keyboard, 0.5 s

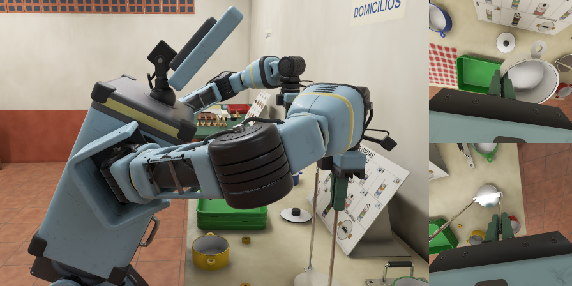R 257 301 655, 0 100 0, 4 0 -100, 8. L 260 246 1165, 0 100 0, -3 0 -100, 4. Base. Camera 580, 0 25 97, 100 0 0

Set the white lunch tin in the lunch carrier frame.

R> d13 w43 q15 x8 L> x4
